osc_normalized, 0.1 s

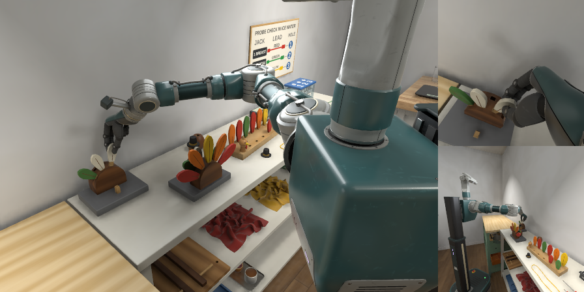R 554 -478 153, 23 17 -96, 69 -72 4, 3, tips 15 35 124, 24 53 125, 6 54 126, -10 43 56, -22 41 51. Base. Camera 244 363 619, -2 -88 -48, -100 2 0

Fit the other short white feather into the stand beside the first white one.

[0.002, 0.005, -0.015, 0.000, 0.000, 0.000, 1.00, 0.000, 0.000, 0.000, 0.000, 0.000, 0.000, 0.000, 0.000, 0.000, 0.000, 0.000, 0.000, 0.000, 0.000, 0.000, 0.000, 0.000, 0.000]
